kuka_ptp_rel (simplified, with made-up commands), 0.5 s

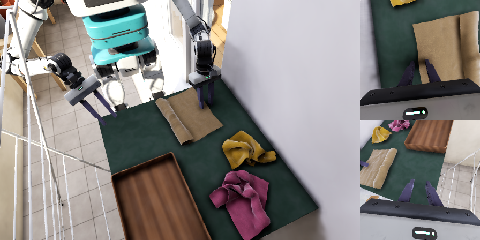R joints 15 46 -29 129 39 -71 42, 465 -165 83, 56 33 -76, 21 -94 -26, 40. L joints 26 24 -20 101 28 -104 29, 505 250 15, 23 -1 -97, 9 -100 3, 36. Torso joints 377. Base. Camera 1050 -75 784, -54 19 -82, 38 92 -3

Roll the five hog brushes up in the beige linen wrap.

L: PTP_REL {A1 -0.16, A2 -0.27, A3 -0.47, A4 0.50, A5 -0.45, A6 0.06, A7 0.28}
L: GRIP(23.0)
